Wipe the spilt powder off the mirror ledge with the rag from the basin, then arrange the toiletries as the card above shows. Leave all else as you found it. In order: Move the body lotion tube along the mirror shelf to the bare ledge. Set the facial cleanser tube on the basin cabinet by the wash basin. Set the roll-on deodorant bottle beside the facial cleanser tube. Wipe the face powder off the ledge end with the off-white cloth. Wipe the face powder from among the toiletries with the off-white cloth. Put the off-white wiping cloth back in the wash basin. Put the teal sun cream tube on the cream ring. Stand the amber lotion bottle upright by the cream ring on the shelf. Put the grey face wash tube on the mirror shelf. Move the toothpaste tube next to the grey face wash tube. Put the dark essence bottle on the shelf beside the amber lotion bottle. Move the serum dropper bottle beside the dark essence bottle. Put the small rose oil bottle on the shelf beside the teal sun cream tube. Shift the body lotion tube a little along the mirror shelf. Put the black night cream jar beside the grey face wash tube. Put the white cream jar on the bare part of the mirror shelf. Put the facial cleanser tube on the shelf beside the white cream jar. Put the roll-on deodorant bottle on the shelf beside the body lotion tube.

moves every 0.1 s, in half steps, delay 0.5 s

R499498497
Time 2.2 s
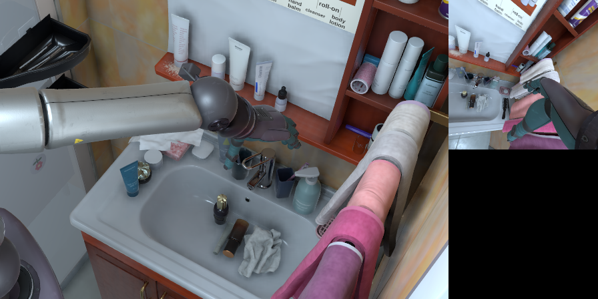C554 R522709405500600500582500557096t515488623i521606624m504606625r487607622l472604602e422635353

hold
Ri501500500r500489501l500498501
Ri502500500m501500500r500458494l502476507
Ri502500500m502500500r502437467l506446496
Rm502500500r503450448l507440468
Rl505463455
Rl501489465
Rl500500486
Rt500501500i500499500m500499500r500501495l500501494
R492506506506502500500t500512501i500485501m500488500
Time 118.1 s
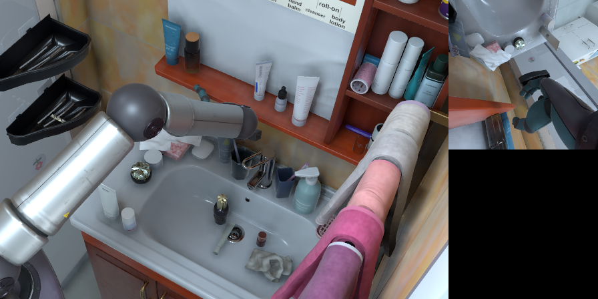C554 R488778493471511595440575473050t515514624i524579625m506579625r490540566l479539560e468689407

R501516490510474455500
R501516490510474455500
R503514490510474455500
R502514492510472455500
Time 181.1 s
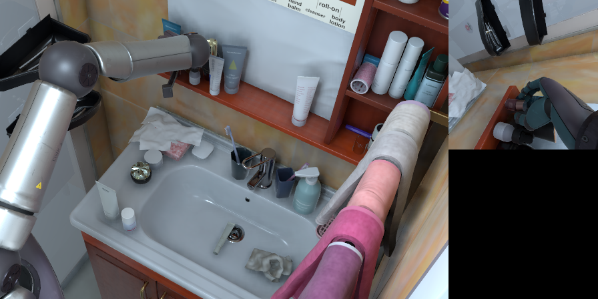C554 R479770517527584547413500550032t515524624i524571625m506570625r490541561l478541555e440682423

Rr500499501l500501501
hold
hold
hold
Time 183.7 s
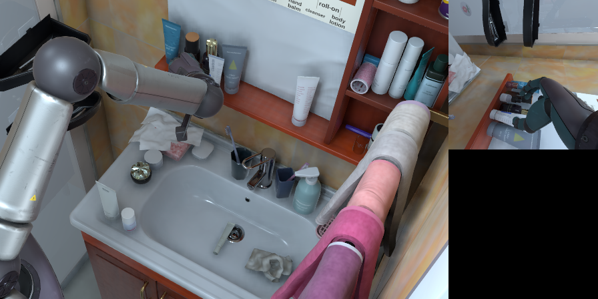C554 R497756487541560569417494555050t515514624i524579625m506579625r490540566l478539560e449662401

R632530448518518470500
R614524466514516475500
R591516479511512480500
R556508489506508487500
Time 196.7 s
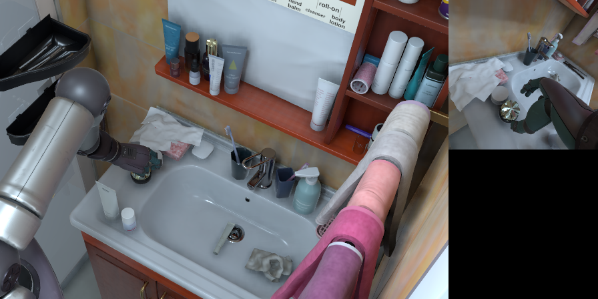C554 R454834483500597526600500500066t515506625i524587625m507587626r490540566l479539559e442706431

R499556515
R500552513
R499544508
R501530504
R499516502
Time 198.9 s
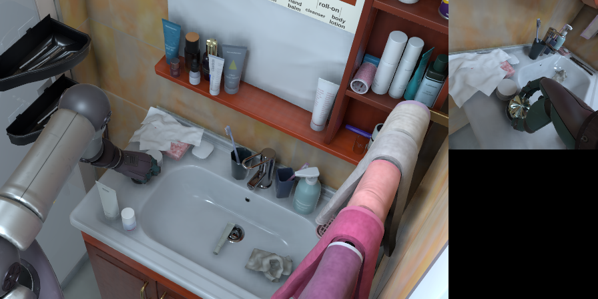C554 R454847487500597526600500500049t515511625i524575626m507575626r490540566l479539559e440719433

R506472494500498500500
R513458492499496497500r500500497l500500498
R520452490
R531440489497494495500r499500497l500501498
R540428488496492494500
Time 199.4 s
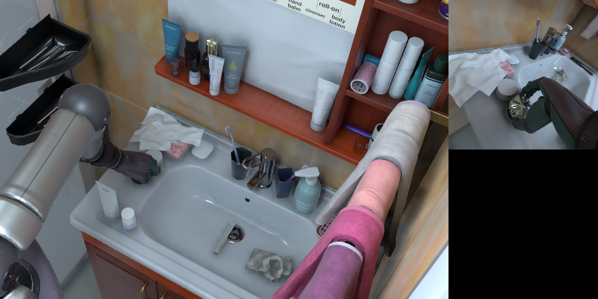C554 R454847486500597526600500500047t515513625i524575625m506575625r491540563l479539556e440719433

R554408488494488494500
R566392484492486493500r500501499l500501499
R575378482490486491500
R578372481490486491500
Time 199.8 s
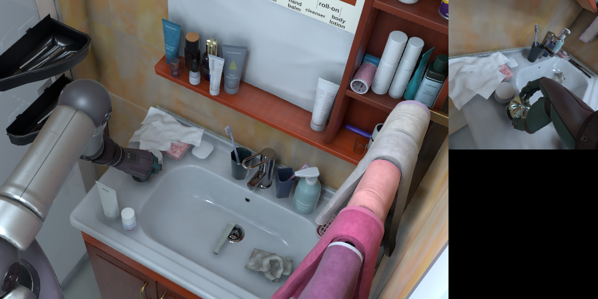C554 R456842486500597525600499502047t515513624i524574625m506574625r491540560l479539553e442713432

R580368482490486491500r500501499l500501499
R582368480490486491500
R584368481492488491500
R584368481494488494500r500502499
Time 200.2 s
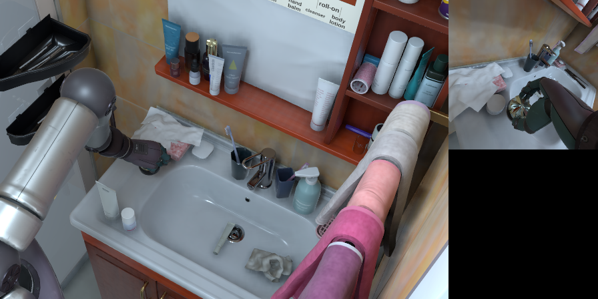C554 R465828484502598522600496508047t515513624i524574625m506574625r490540558l479541552e446699427

R586370482494490494500
R588372482496492494500
R593374486
R597378492
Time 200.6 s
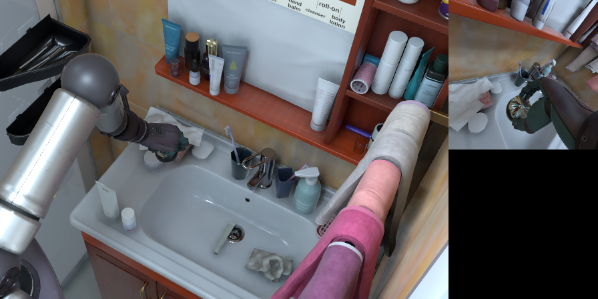C554 R477808482506598517598491516047t515513624i524574625m506574625r490541557l478542551e450683418

R605386500503504503500
R612398511506510506500
R619420528511518510500
R618442545515522513500
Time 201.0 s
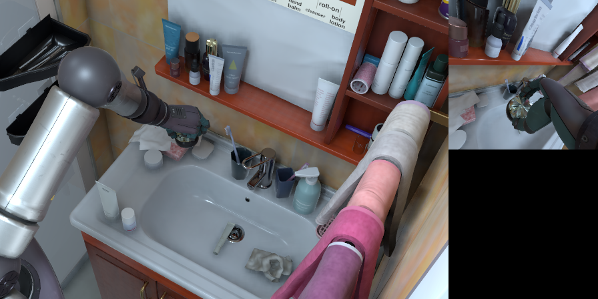C554 R491788479508599514597489522047t515513624i524574625m506574625r490543556l478542551e452670407

R602470550514522515500
R579488547513520513500
R548498533510514509500
R522498516
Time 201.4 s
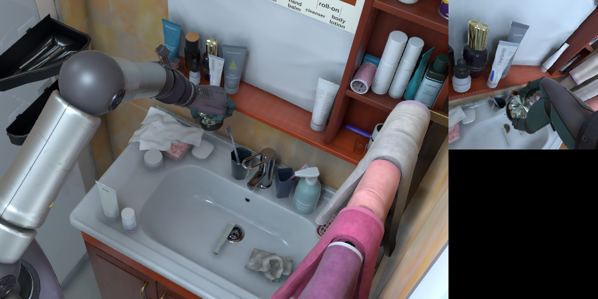C554 R508771480507599515598490519047t515513624i524574625m506574625r490543556l478542551e458667399

hold
hold
hold
hold
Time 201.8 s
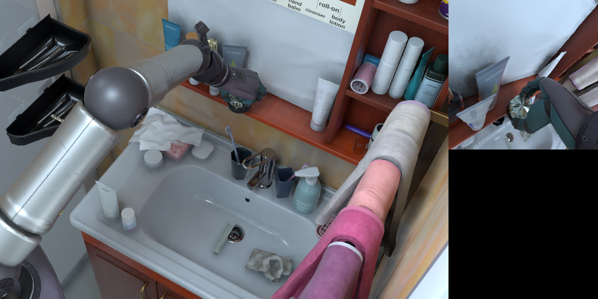C554 R523766489502598521600497507047t515513624i524574625m506574625r490543556l478542551e465676400

R509502511504504501500
R518506523505506504500
R520514530505508504500
R517520526
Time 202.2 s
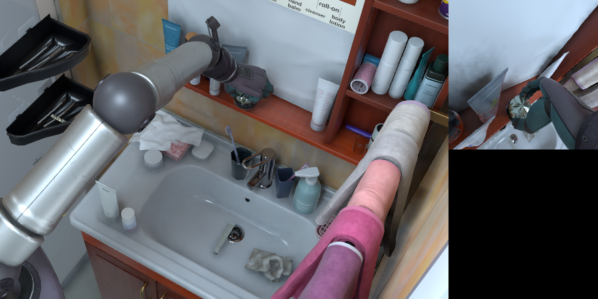C554 R525767490501597523600498505047t515513624i524574625m506574625r490543556l478542551e466677401

R509520518
R504518508502502501500
hold
hold
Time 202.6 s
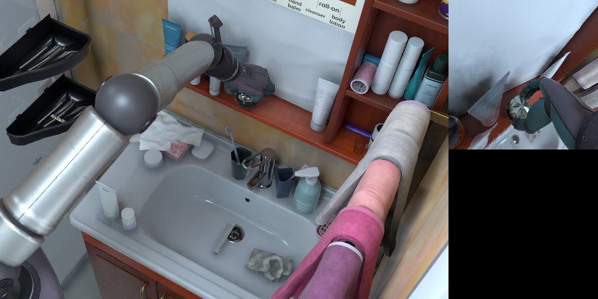C554 R527768493500597525600499502047t515513624i524574625m506574625r490543556l478542551e467681403

hold
hold
hold
hold
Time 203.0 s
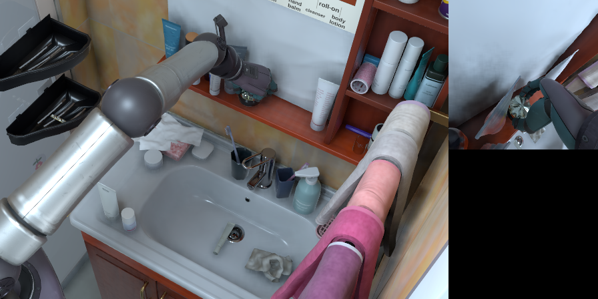C554 R528771496500597526600500501047t515513624i524574625m506574625r490543556l478542551e468685405

R500498494
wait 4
Rt501510499i500496499m500495499
Rt500501500i500500501m500499500
Rt500498500i500502500m500502500
Rt500496500i500504500m500504500
Rt500495500i500509500m500510500r500499502l500499501
Ri500508500r500497503l500498505
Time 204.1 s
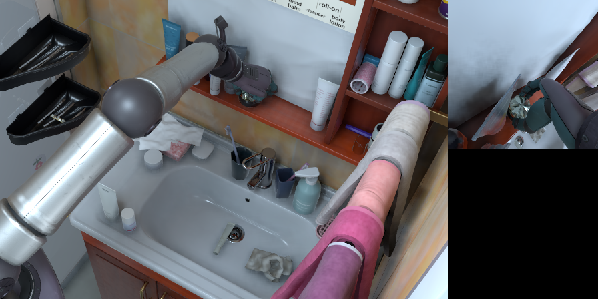C554 R528771496500597526600500500047t515512624i524574625m506574625r490543556l478542551e468685405

Rt500501500m500505500r500498506l500499504
Rr500499504l501498504
Rl501499504
Rr500500502l501499504
Rt500501500
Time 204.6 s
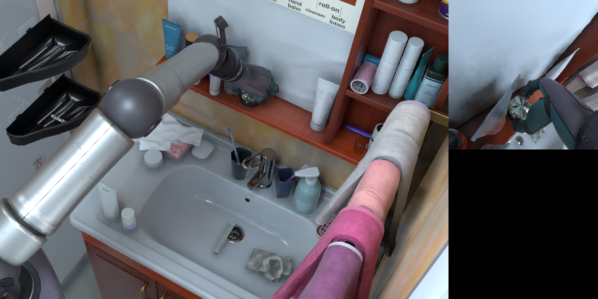C554 R528771496500597526600500500061t515507624i524583626m506583626r490541558l478540552e468685405

Rr500500502
Rr500500502
hold
Rr500500502
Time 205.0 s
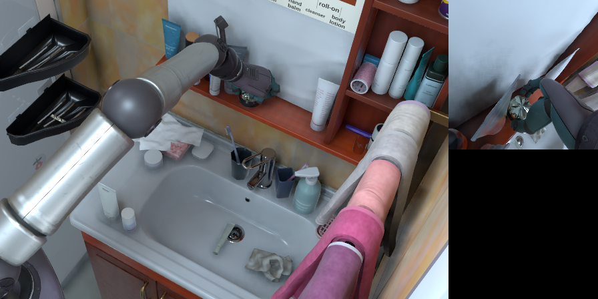C554 R528771496500597526600500500060t515509624i524584625m506584626r490540562l479539558e468685405

R499490496t500496500i500504500m500504500
R499476491
R498460487t500497500
R495450482500502500500
R480450479501506498500
R452456474499512496500
R418476469497516491500e443438507
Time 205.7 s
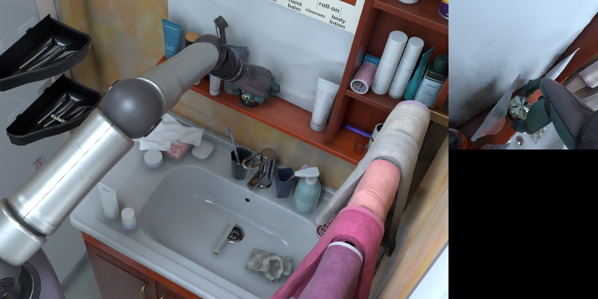C554 R528771496500597526600500500064t515508624i524586625m506586626r491540566l479539559e468684405

R387498467495520488500e426440520
R373526469494520487500e422456534
R371554475495520488500
R378580481497518491500
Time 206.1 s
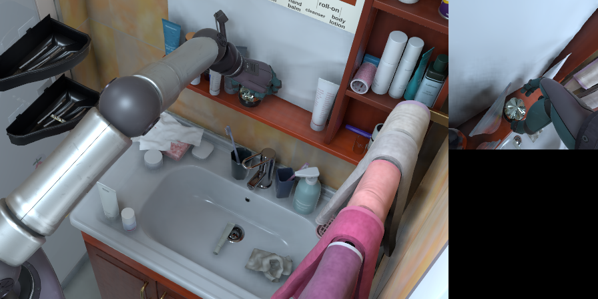C554 R527764493501597526600499499067t515506624i524588625m506588626r491540566l479539559e466678402

R388598489499516491500
R399610494500514494500
R407618501504510495500
R413624503505508497500
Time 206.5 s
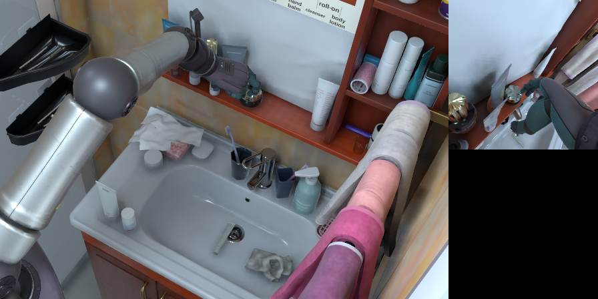C554 R510764489509597523599493489067t515506624i524588625m506588626r491540566l479539559e454670405

R417628504508506501500
R420630506510506501500
R424630507514504502500
R424630507515504505500e463590555
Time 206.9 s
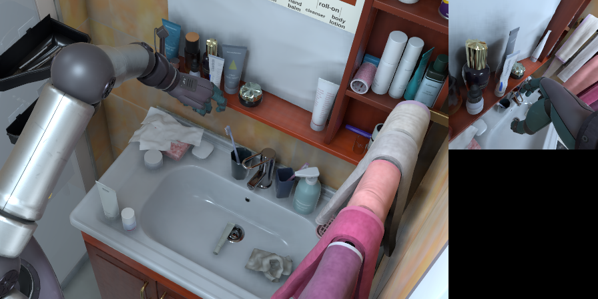C554 R493779488516596522597489480067t515506624i524588625m506588626r491540566l479539559e447675415

R424630509517502506500
R422628506519500506500
R422626508520500509500
R432614507518500508500
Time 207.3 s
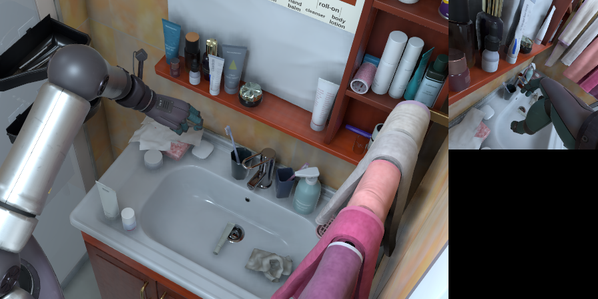C554 R481799489517595525597489476067t515506624i524588625m506588626r491540566l479539559e442687425

R450596511515500507500
R470568509
R484540505
hold
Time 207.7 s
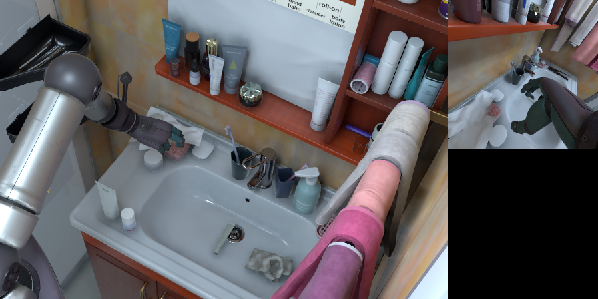C554 R469820491514593534597494475067t515506624i524588625m506588626r491540566l479539559e436702432

hold
hold
R501498498
hold
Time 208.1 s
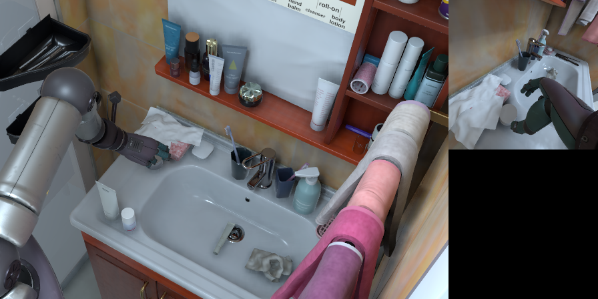C554 R461835493511591540597499474067t515506624i524588625m506588626r491540566l479539559e433713435

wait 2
R502518507
R505536516
R506552521
R505552523502500501500
